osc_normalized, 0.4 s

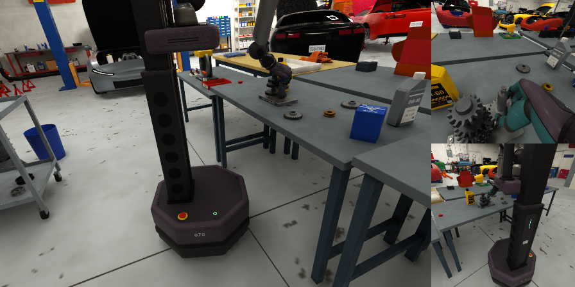R 465 150 770, 15 48 -86, 95 -30 -1, 15, tips 14 26 124, 15 68 125, 6 45 62, -10 42 56, -22 42 51. Base. Camera 112 -984 1059, 0 88 -47, 100 -3 -7

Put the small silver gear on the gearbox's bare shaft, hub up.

[0.001, 0.000, 0.012, 0.000, 0.000, 0.000, 0.61, -0.008, -0.139, 0.037, -0.017, 0.133, 0.034, 0.000, 0.000, 0.000, 0.000, 0.000, 0.000, 0.000, 0.000, 0.000, 0.000, 0.000, 0.000]
